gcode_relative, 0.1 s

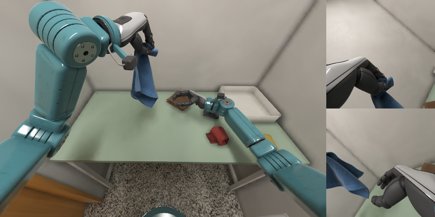R 561 -111 985, -23 97 -3, 97 23 -1, 32, tips 15 23 124, 21 70 125, 4 70 125. L 541 2 1236, 58 -35 -74, -63 38 -67, 2, tips 16 -35 125, 22 -52 126, 6 -52 127. Base. Head -5 46. Camera 148 -7 1366, 69 -6 -72, -9 -100 0

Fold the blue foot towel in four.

T1 G91 G1 X3.3 Y8.6 Z0.2 A1.1 B0.3 C0.7 S32.3
T2 G91 G1 X-1.0 Y-1.5 Z1.9 A-0.1 B0.3 C-0.7 S0.0
